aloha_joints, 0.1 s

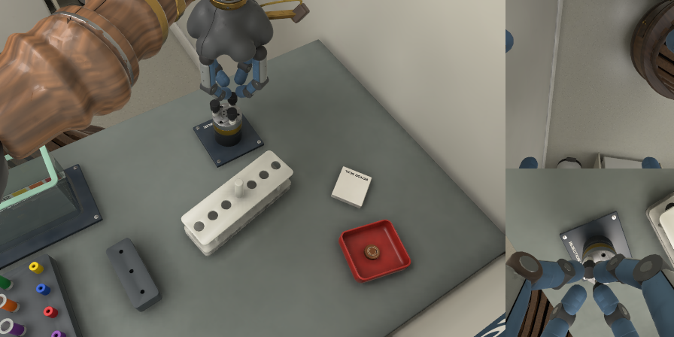R joints 38 99 -92 110 97 -85 -165, 633 -104 142, 1 0 -100, -55 -83 0, 21, tips 0 -21 178, 19 0 177, 0 19 177, -18 0 177. L joints -103 -66 103 136 82 -115 144, 467 357 109, 0 -1 -100, 0 -100 1, 195, tips 0 110 179, 110 0 179, 0 -110 179, -110 0 179. Torso joints 264. Base. Camera 688 -595 688, -1 50 -86, 100 6 2
[-1.789, -1.156, 1.801, 2.375, 1.426, -2.015, 2.512, 1.00, 0.000, 0.110, 0.179, 0.110, 0.000, 0.179, 0.000, -0.110, 0.179, -0.110, 0.000, 0.179, 0.662, 1.722, -1.609, 1.911, 1.691, -1.483, -2.886, 0.11, 0.000, -0.021, 0.178, 0.019, 0.000, 0.177, 0.000, 0.019, 0.177, -0.018, 0.000, 0.177, 0.264, 0.000, 0.000, 0.000]

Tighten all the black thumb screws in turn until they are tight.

[-1.789, -1.156, 1.801, 2.375, 1.427, -2.016, 2.512, 1.00, 0.000, 0.110, 0.179, 0.110, 0.000, 0.179, 0.000, -0.110, 0.179, -0.110, 0.000, 0.179, 0.662, 1.722, -1.609, 1.912, 1.691, -1.483, -2.885, 0.14, 0.000, -0.024, 0.179, 0.024, 0.000, 0.179, 0.000, 0.024, 0.179, -0.024, 0.000, 0.179, 0.264, 0.000, 0.000, 0.000]
